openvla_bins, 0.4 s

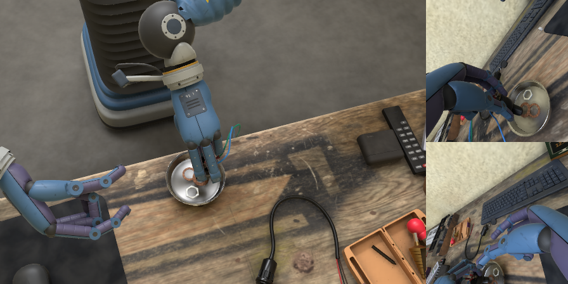R -136 70 608, 92 -14 36, 16 99 -5, 24, tips 16 13 144, 15 70 142, 6 34 81, -9 32 70. L -17 34 754, 17 62 77, -31 -71 64, 27, tips 13 -24 145, 25 -64 142, 6 -69 143, -9 -36 57. Camera 1658, 6 -46 -89

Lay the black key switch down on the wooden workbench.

128 128 128 128 128 128 52 128 128 128 128 128 128 128 128 128 128 128 128 143 112 105 116 111 122 27 128 128 128 128 128 128 128 128 128 128 128 128
